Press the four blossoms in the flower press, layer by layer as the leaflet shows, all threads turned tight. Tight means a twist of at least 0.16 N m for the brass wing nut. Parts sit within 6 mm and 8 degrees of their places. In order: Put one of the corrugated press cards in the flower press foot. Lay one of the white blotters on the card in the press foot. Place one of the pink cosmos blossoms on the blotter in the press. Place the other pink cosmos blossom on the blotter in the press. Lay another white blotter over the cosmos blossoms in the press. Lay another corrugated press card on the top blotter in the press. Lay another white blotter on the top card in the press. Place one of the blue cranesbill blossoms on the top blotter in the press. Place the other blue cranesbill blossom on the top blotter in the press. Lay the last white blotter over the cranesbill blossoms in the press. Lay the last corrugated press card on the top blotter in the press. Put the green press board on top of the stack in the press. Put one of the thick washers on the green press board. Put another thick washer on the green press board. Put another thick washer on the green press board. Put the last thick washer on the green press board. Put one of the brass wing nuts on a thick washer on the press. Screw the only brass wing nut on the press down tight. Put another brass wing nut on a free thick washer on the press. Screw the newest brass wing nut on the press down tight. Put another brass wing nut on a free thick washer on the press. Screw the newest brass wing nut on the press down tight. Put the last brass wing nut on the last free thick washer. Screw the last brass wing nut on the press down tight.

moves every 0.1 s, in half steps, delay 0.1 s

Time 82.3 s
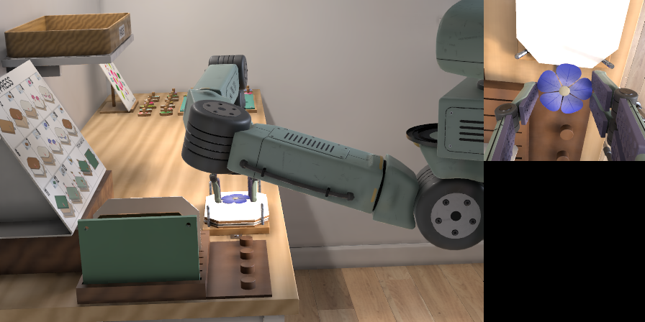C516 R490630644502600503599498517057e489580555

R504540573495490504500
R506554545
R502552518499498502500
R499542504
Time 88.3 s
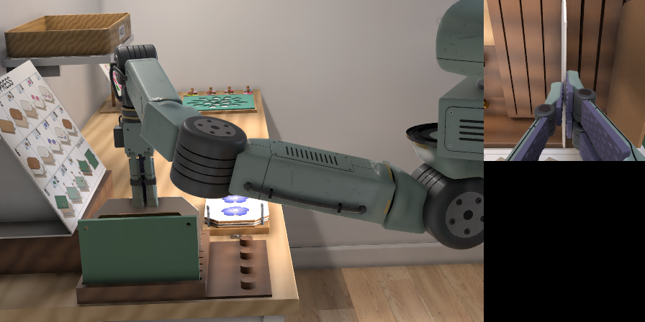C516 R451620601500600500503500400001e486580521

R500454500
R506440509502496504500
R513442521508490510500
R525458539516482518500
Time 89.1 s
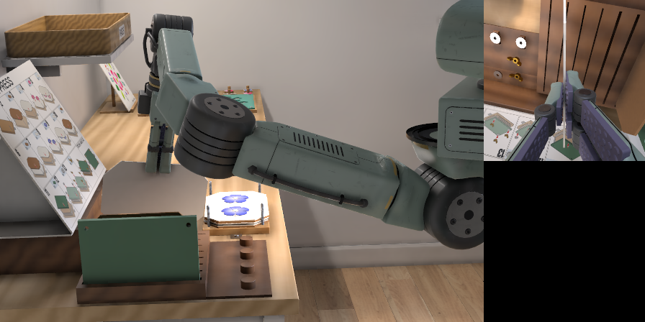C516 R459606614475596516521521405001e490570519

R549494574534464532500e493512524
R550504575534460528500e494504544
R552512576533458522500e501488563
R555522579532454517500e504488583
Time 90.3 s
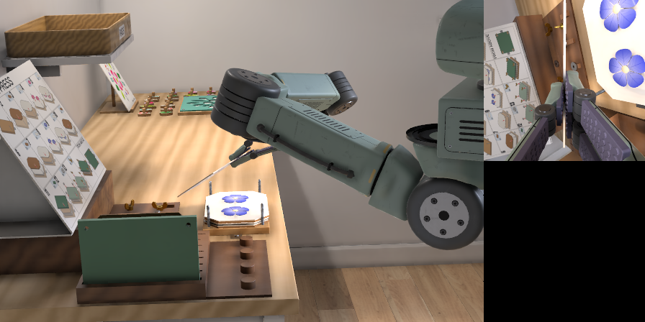C516 R495619659416553512551584481001e501572575

R550522537514474519500e571512584
R535514524510482514500e556504557
R523510516506490509500e541496535
R510504507502496504500e521492515
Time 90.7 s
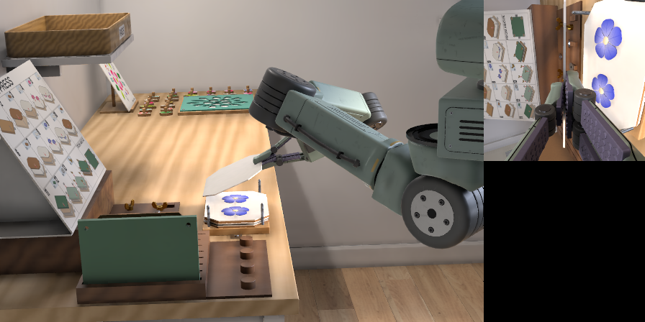C516 R506623667408539499539592500001e516576594

hold
R500500500
hold
R500502500
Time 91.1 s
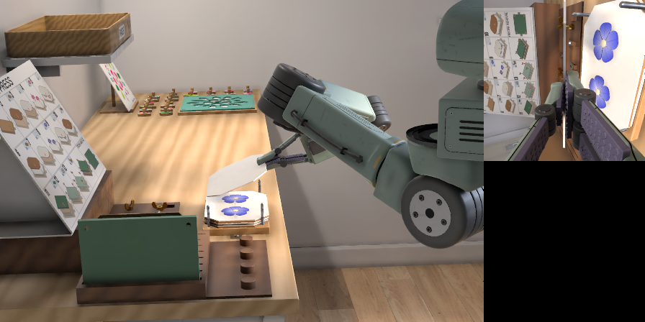C516 R507624668407537497537593501001e518575596

R501516498499500504500
R501532498499502509500
R500544500499502512500
R498544499501500513500e513518516
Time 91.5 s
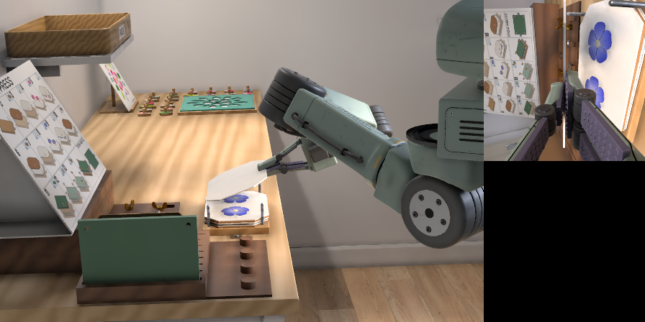C516 R507628668406533498533594500001e519577597

R498540499501500513500e516516518
R500534500499500512500e518512517
R500530500499500512500e518512517
R500526500499500512500e518514517
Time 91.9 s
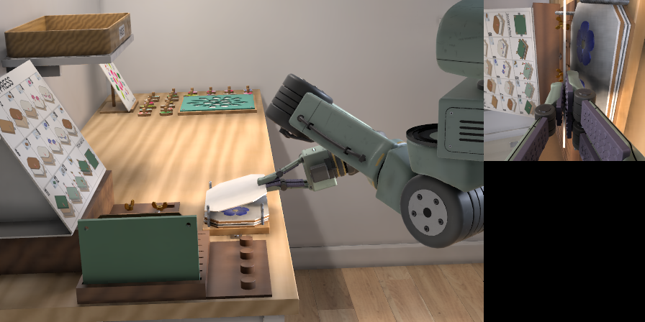C516 R507637668403525498525597501001e522580601

R500522500499500512500e517510514
R500518500499502509500e515508513
R500512500e509506508
R500504500501500503500e505502503
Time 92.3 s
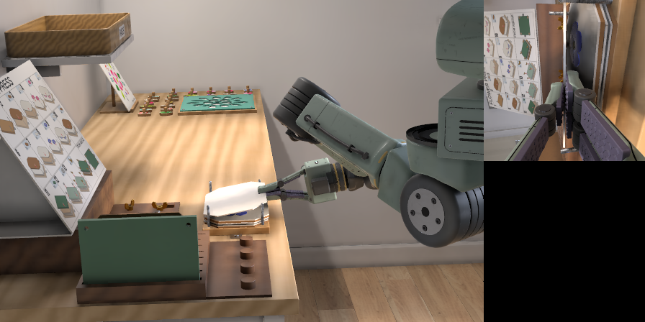C516 R507641668401517498517599500001e526583604

hold
hold
R500500500500500500510
R500500500500500500505
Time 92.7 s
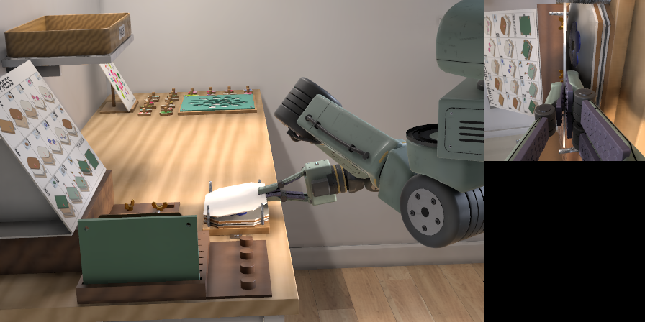C516 R507641668401516498516599500001e526583605

hold
hold
hold
hold
R517498500e515488506
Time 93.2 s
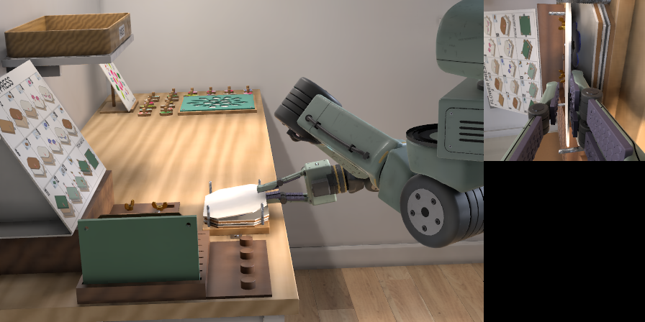C516 R507641668401516498516599500011e526583605

R534494499498500499507e528482512
R544488499499502497500e528476509
R534484492498504496500e514474500
R505478479494512491500e482454473
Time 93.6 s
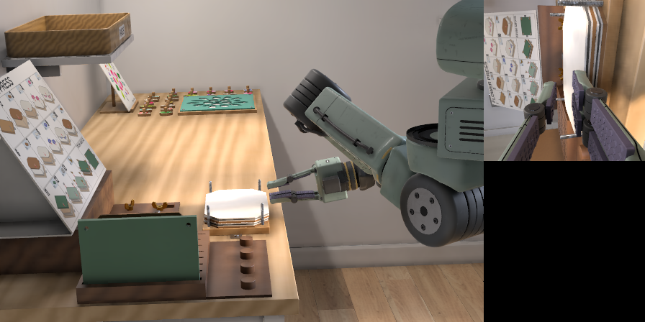C516 R514639668402518500518598499018e531578606

R470470463490520483500e451428440
R447460447487526477500e418420403
R436454437483532472500e391436368
R434452433481534470500e381460341
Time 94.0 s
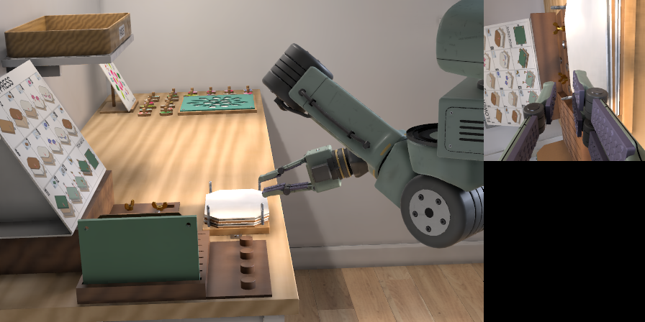C516 R507632659406531513529595488018e521567595

R435452432480534472500e388484327
R435456429478536473500e400508316
R437460426476536471500e415536312
R439464420476536471500e432564316
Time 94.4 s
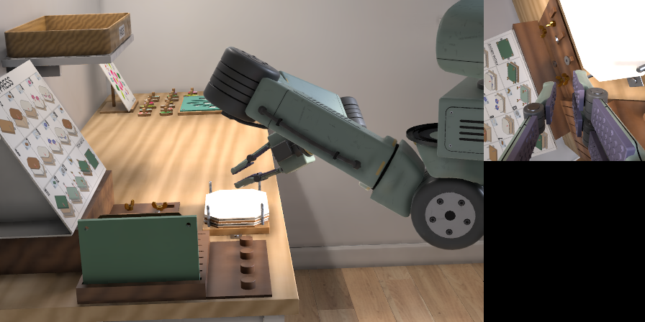C516 R494623644421553530542583464018e498562558

R440468418473538472500e457566328
R439470412470540473500e484546342
R441470409469540471500e504528362
R444472411470538473500e513520392
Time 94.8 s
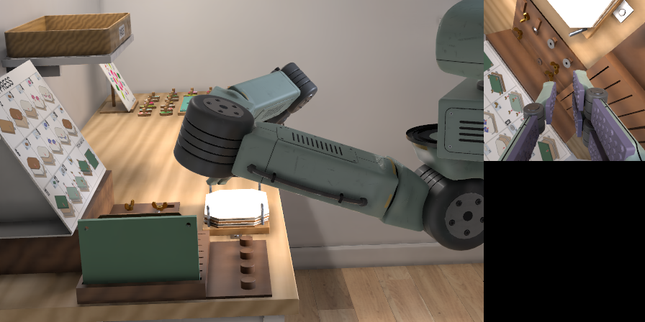C516 R481616626443574536543564436018e488573521

R444476411468538473500e513520417
R441480409468538473500
R441482409466538472500
R441484412465536474500
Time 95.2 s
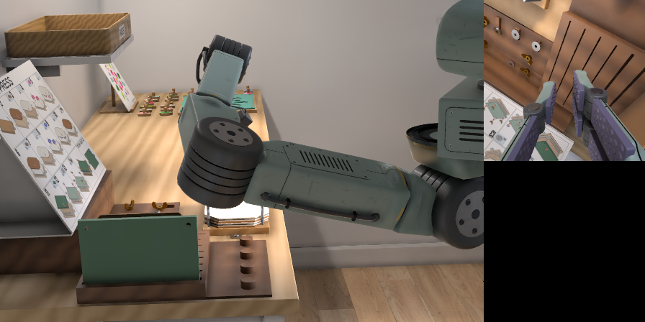C516 R469611607469590529532539414018e491577502

R441486409464534475500e507482497
R441488412465532476500e504478508
R445490417469530479500
R458500437475524483500
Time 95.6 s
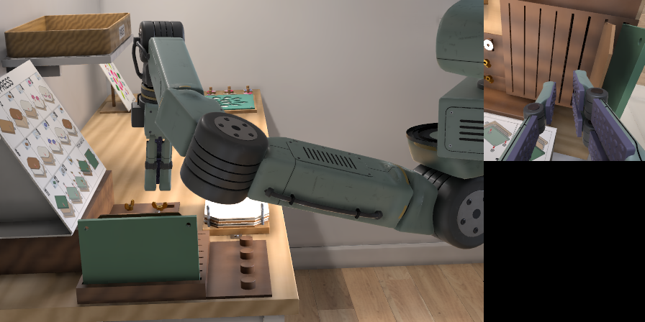C516 R457607588492599512514513402018e492575500

R468510454479518488500
R482520476487510494500
R492524490494504498500
R498518496
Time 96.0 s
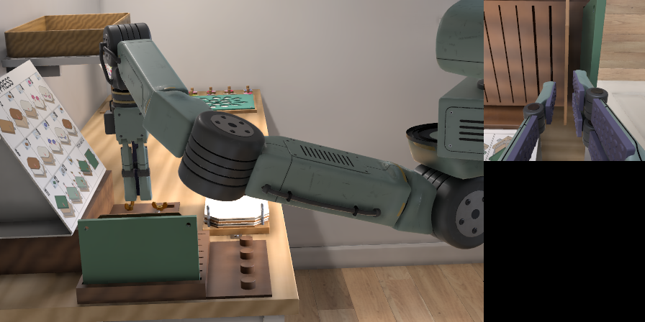C516 R452610579501600501503501400018e492575503

hold
hold
hold
R500512500e501498498
R500524500e503496495
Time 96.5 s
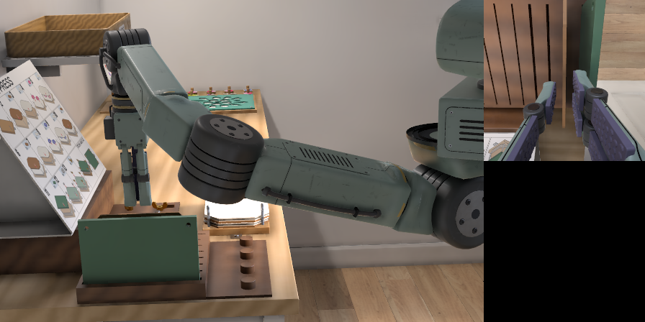C516 R452611579500600500503500400018e491576502

R500532500e506492492
R500534500e503498492
R500528500
R500522500
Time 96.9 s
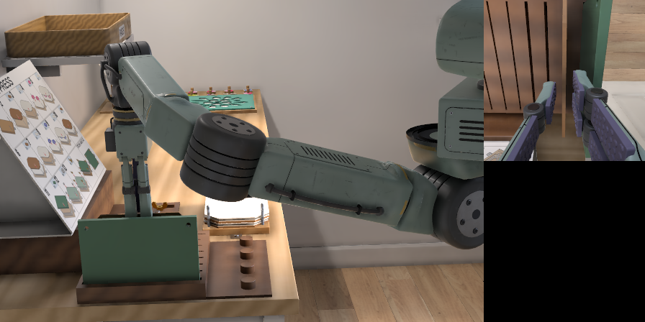C516 R451617579500600500503500400018e492575501

R500512500
R500504500
hold
R500500500500500500482
